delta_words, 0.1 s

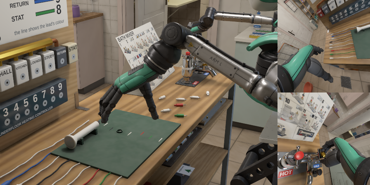R 282 484 1866, 10 98 18, -50 -10 86, 19, tips 15 30 124, 23 63 125, 6 66 125, -10 42 57, -22 41 51. L -22 375 814, -1 100 0, 100 1 -1, 96, tips 15 12 123, 21 -106 124, 4 -106 125, -13 -107 122, -28 -104 102. Base. Camera 648, 0 36 93, 100 0 0

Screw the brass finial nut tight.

R right 1 away 1 ccw 11 open 2t500499500i500502500m500501500r501499501l500499500 L right 0 B500500500
